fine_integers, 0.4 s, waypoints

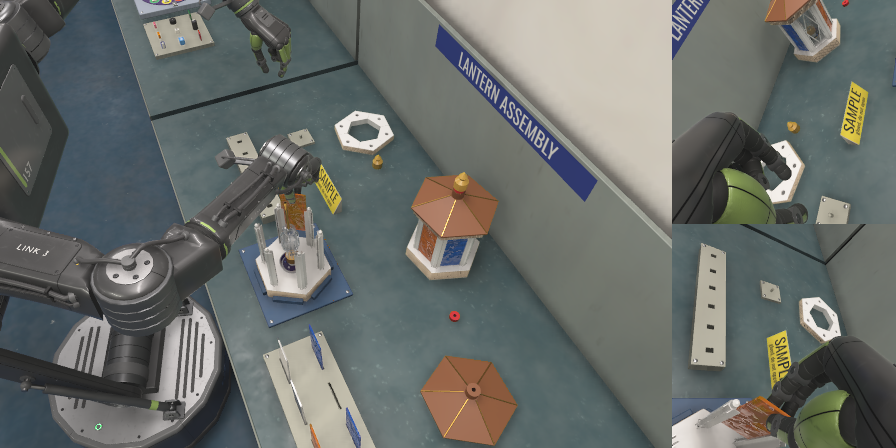R 525 -2 963, -1 -3 -100, 22 98 -3, 0, tips 15 40 124, 23 54 125, 6 53 125, -10 42 56, -22 42 51. L 500 339 1011, 0 0 -100, -87 50 0, 12, tips 15 -27 125, 15 -66 125, 6 -43 74, -10 -40 66, -22 -39 59. Base. Camera 547 -664 1731, 6 60 -80, 100 -10 0
52463,-195,96299,-3403,-31123,468,0,1495,4048,12414,2315,5405,12516,628,5342,12485,-1008,4234,5608,-2177,4168,5067,50003,33947,101124,-15701,27191,-46,1241,1507,-2742,12461,1514,-6642,12529,607,-4325,7421,-974,-4011,6561,-2155,-3929,5930,0,0,0

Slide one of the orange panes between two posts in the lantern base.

52476,-130,91461,-3393,-31005,1541,0,1612,5371,11938,2192,4792,12292,534,4712,12132,-1056,4184,5674,-2137,4169,5061,49988,33957,101125,-15702,27194,-49,1205,1555,-2789,12454,1515,-6654,12545,598,-4342,7450,-975,-4015,6576,-2140,-3929,5934,-9,11,1
